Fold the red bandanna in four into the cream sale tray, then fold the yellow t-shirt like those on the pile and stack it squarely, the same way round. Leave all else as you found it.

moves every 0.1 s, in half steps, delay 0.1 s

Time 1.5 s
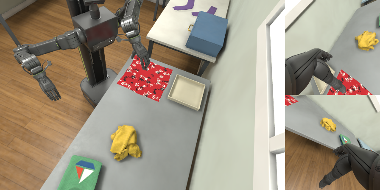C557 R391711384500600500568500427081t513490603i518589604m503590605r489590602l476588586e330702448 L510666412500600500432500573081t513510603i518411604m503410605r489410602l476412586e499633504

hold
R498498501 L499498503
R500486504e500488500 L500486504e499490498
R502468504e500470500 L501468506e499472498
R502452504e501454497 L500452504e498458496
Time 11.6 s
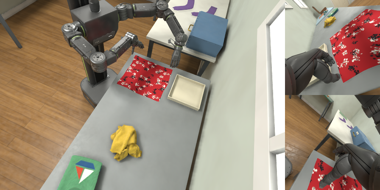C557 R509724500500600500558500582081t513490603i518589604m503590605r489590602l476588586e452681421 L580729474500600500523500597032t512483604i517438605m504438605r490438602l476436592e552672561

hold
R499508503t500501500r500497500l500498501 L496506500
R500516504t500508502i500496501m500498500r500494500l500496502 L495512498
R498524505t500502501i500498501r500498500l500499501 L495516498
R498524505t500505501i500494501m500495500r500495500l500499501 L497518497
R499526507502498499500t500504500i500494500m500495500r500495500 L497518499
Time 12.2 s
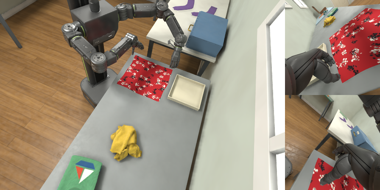C557 R509727501500600500558501582081t513494604i518586605m503588605r490586602l476585587e452683421 L580731474500600500523500597032t512483604i517438605m504438605r490438602l476436592e553672560

R501526506t500505500m500493500r500495500l500497502 L496518500
R501526506t500504500i500496500r500495500l500497502 L496520500
R500526504t500504500i500495500m500495500r500495500l500495503 L495520498
R498526505t500504500i500495500m500495500r500495500 L495518498
R498526505t500504500i500496500m500495500r500495500l501496502 L495518498
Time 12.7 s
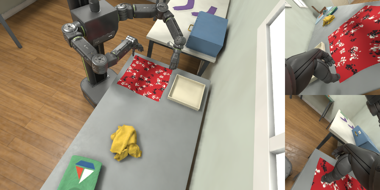C557 R510732502500600500557500582065t513500605i518577605m503580605r490578602l476581590e453686422 L579735474500600500523500597032t512483604i517438605m504438605r490438602l476436592e553674560

R501526506t500504500i500495500m500495500r500495500 L495518498
R501526506t500504500i500495500m500495500r500495500l500494502 L497518499
R501526506t500504500i500495500m500495500r500495500l500495501 L497518499
R499526507t500506500i500495500m500495500r500495500l500495501 L497520499e500502491
R499526507t500504500i500495500m500495500r500495500l500498499 L495520498
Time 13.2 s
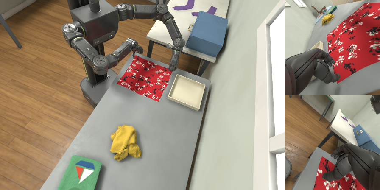C557 R510738503500600500557500582052t513506605i518570605m503572605r490570602l477572593e454690423 L579739474500600500523500597032t512483604i517438605m504438605r490438602l476436592e553676559

R498526505t500506500i500495500m500495500r500495500l499497499 L495518498
R500526504i500495500m500495500r500495500l499494499 L495518498
R500526504t500504500i500495500m500495500r500496500l500498499 L496518500
R500518504t500504500m500495500l500497500 L496512500
Rt500504500l500498500
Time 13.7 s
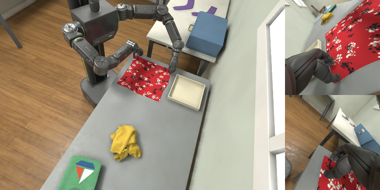C557 R511744504500600500557500582038t513513605i517563605m504564605r490563602l477566592e454693425 L579744473500600500523500597032t512483604i517438605m504438605r490438602l476436592e553677558

Rt500506499i500497499
Rt501513498i500493499m500497499 L497498499
Rt500501500i500499500m500499500
Ri500503500m500501500
R497500499i500505501m500501501 L498500501
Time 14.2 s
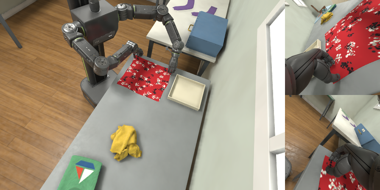C557 R511744504500600500557500582025t513521604i517558605m504561605r490563602l477564592e454694425 L579744473500600500523500597032t512483604i517438605m504438605r490438602l476436592e553677557

R497504499m500501500 L498502501
R497506499 L496506502
R498508501 L496508500
R498508501 L497508499
R498510501 L497508499
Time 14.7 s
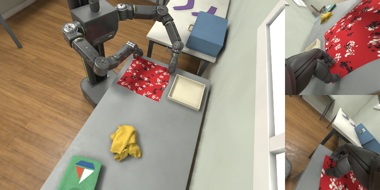C557 R511745504500600500557500582032t513517604i517562606m504562605r490563602l477564592e454694425 L579746473500600500523500597032t512483604i517438605m504438605r490438602l476436592e553678557

hold
hold
hold
R497504499502500499500i500499500e500498500 L498504501496500502500
R497506499503500497500t500502500i500497500m500498500r500497500l500498500 L498506501t500497500i500502500m500502500r500502500l500502500
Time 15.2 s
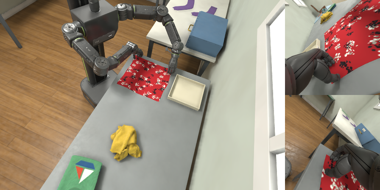C557 R511746505500600500557500582032t513517604i517562606m504562605r490563602l477564592e454695425 L579746473500600500523500597033t512483604i517438605m504438605r490438602l476436592e553678557

R497506497t500506499i500496499m500499500r500493500l500494500 L498506501496500502500t501494499m500501500r500505500l500506500
R496506495t501514497i500493498m500497499 L497506499t502484497i500507499m500503500
R496506495t503524493i500488497m500495498 L498506495t503472491i500513497m500506498r500504500
R496506495t504530488i500485495m500492497l500498500 Lt504466486i500517495m500509497r500503500l501502500
R494502496t503525488i500486495m500491498r500498500l500497500 L496504495t503475488i500515495m500509498r500504500l501503500
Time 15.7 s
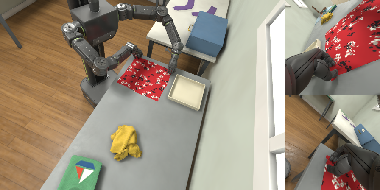C557 R511747504501600502557498582009t514533601i517552603m504557603r490556602l477558592e453695425 L578747472499600498523502597007t514465600i517448603m504443603r490443602l476441592e553679557

R494500496t502516493i500489497m500493499r500496500l500496500 L497502497t502486493m500507499r500505500l500505500
R493500494t501513494l500496500 L496502495t502487494r500505500l500505500
R493500494t502515493i499487496m500495499r500496500l500496500 L496502495i499512496m500505499r500504500l500504500
R493502494m500494499r500496500l501496500 L496502495r500503500l500503500
R493502494r500496500l501496500 L496502495t502486493i499514496m500505499r500503500l500503500
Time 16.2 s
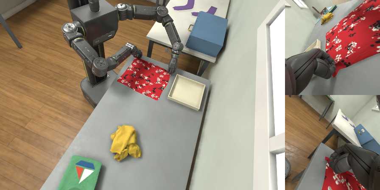C557 R510747503502600502557497582000t515541599i518550604m503551603r490551602l476553592e452695424 L578747471499600498523502597000t514459599i518449603m504450603r490449602l477447592e553679556

Ri499486495m500494498r500496500 L498502495t502484491i499515495m500506498
R495502493t502517491i499484494m500493498l500498500 L498502495t502483490i499516494m500506498l500502500
R495502493t502519489i499482493l500498500 L498504495t503481489i500517493m500507497r500502500l500502500
R495504493m501493497r500498499 L498504495
R493504494t502520488i497482493m501492497r500497499l500498500 L495504493t503480489
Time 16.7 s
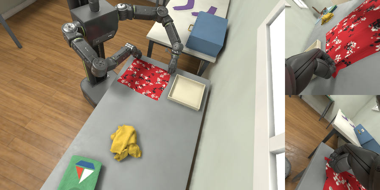C557 R509747502502600502557497582000t515541600i521549604m503549604r490548603l477548592e451695423 L578747470499600498523502597000t515460599i519449604m503451604r490452602l477451592e553679555

L495504493i497517493m501508497r500501500l500501500
R494504496t502520488m500492497r500497500
Rt502521487i494483492m500491496r500497500l500498500 Lt501480488i496518493r500501500
Lt502479488r500501500l500501500
R497504499i496481492 L500504500i499520492
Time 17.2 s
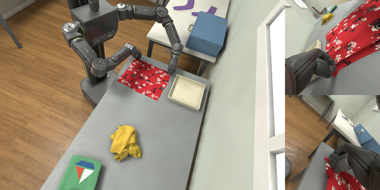C557 R509746501502600502557497582000t513542600i517549605m503548604r489546603l477546592e451695422 L577746469499600498523502597000t514459600i517449605m504452604r490454602l476452592e553679554

R497496497 L499498498t503479487m500508497r500501500l500501500
R496488495 L498490496t504478487r500502500l500501500
R492482492t505522487i501480491r500498499 L497482493
R490476493l500499500 L494474492499500498500i503521491l501501500
R490474493m501491496 L494470492t504478486m501508496
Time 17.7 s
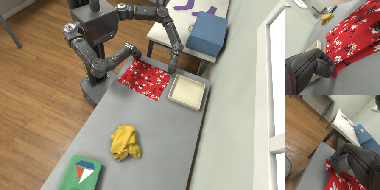C557 R509745500502600502557498582000t512542600i516548605m503548605r489545603l477545592e450694422 L577745469499600498523502597000t513459600i514448605m503453604r490456602l476454592e553679554

R490474493t505522486r501497500 L495472493l500501500
Rm501490496
Rl500499500
Ri500479491 L499494498
Ri500479490m502490495
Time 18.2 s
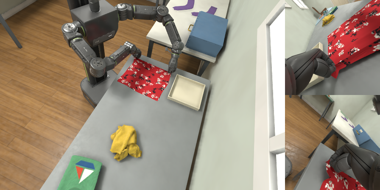C557 R508741499502600502557498582000t512542600i516549605m502548605r490544603l477544592e449692420 L577742468499600498523502597000t513459600i514448605m504453604r490456602l476455592e553677554

Rt505523485
Ri499479490r500497499
hold
R496496500 L497494497
R491486491 L493484490
R487476481 L488474479
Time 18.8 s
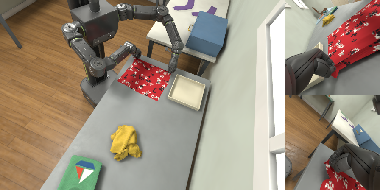C557 R508741499502600502557498582000t513542601i518548606m503548605r489544603l477543592e449692420 L577741467499600498523502597000t513459600i514448605m504453604r490456602l476455592e553677554

R483466472 L484464470e500478476
R481460467 L482458464
R479454461 L481452458
R477452458 L480450454
R476452456 L478448451
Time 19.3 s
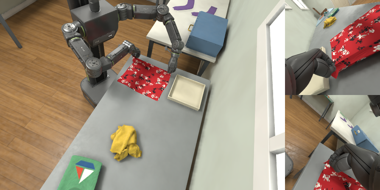C557 R505734493502600502557498582000t513542601i518548606m503548605r489543603l477543592e445688416 L574734461499600498523502597000t513459600i514448605m504453604r490456602l476455592e553673551

R476450451 L475448448500498500500
R473452449501502502500 L473450444
R473456444 L472454440
R472460442e451474473 L471458439
R472468442498500501500e449480474 L470464437e489478441
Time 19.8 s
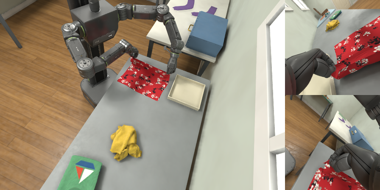C557 R501724482501600502558497582000t513542601i518548606m504548605r489543603l477543592e436683410 L568724450499600498522502597000t513459600i514448605m504453604r490456602l476455592e553668543

R472476440e445486474 L469474435502500499500
R471484439 L468482433
R471496439 L468494433
R471506439 L468504433499498498500
R472518440 L469516435
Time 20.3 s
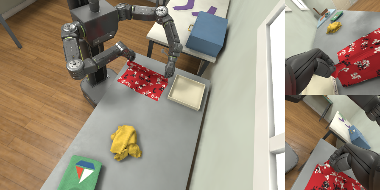C557 R495721469501600501558498582000t513542601i518548606m504548605r489543603l477543592e425681405 L562721436499600499522501597000t513459600i514448605m504453604r490456602l476455592e550665530

R472526440498502501500 L470524437
R472534442 L471534439
R472540442 L471540439
R474546446 L472546442e473530429
R475550448 L473548444500498500500
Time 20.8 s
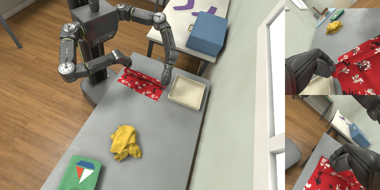C557 R490727457501600501558499581000t513542601i518548606m504548605r489543603l477543592e413685402 L556727423500600499522501598000t513459600i514448605m504453604r490456602l476455592e546669518

R477552453 L476550450
R478552455 L475550452
R480550461 L479548457
R482546464 L480544461
R485542467498500501500 L483542466
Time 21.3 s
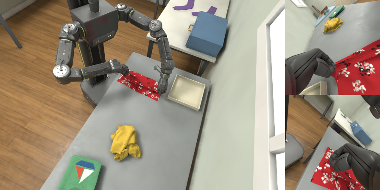C557 R485738447501600501558499581000t513542601i518548606m504548605r489543603l477543592e404690402 L552737412499600500521501598000t513459600i514448605m504453604r490456602l476455592e540676506

R488536473e485508500 L485534472
R492524482 L489522481
hold
hold
hold
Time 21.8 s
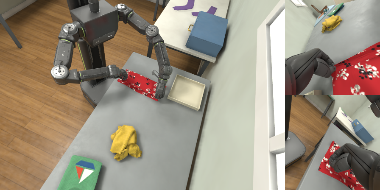C557 R483743442501600500558499581000t513542601i518548606m504547605r489543603l477543592e401692402 L549743407499600499521501598000t513459600i514448605m504453604r490456602l476455592e534682499

hold
R503482516 L503482516502500499500
R509464531 L508464529
R515452544 L513450540
R518450551 L516448546
R519454553 L517452547e529460546
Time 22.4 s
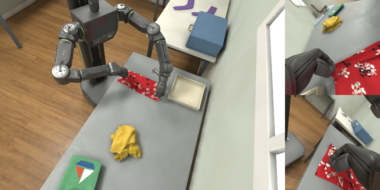C557 R485739446501600500558500581000t513542601i518548606m504547605r489543603l477543592e403690402 L550739410500600500521500598000t513459600i514448605m504453604r490456602l476455592e538679502

R521458557 L517458547e526462543
R522464560 L517464549
R523470562 L517468549
R518478555 L513476545
R514488542 L507488532
